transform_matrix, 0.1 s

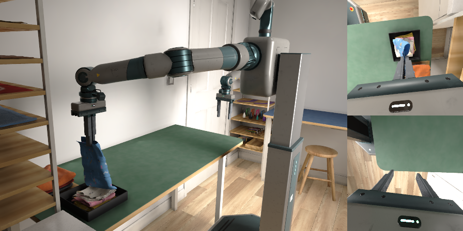R 396 -282 930, 0 0 -100, 100 -9 0, 80. L 399 860 1033, 0 1 -100, -6 100 1, 4. Base. Camera -464 1469 1396, 58 -78 -24, -80 -61 2
right matrix: 0.094 0.996 0.003 0.396 0.996 -0.094 0.004 -0.282 0.005 0.002 -1.000 0.930; gripper: 0.080
left matrix: -0.998 -0.057 -0.005 0.399 -0.057 0.998 0.015 0.860 0.004 0.015 -1.000 1.033; gripper: 0.004
base: 0.000 0.000 0.000

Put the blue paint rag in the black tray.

right matrix: 0.094 0.996 0.003 0.396 0.996 -0.094 0.006 -0.282 0.006 0.002 -1.000 0.930
left matrix: -0.999 -0.040 -0.001 0.399 -0.040 0.998 0.038 0.880 0.000 0.038 -0.999 1.014; gripper: 0.006
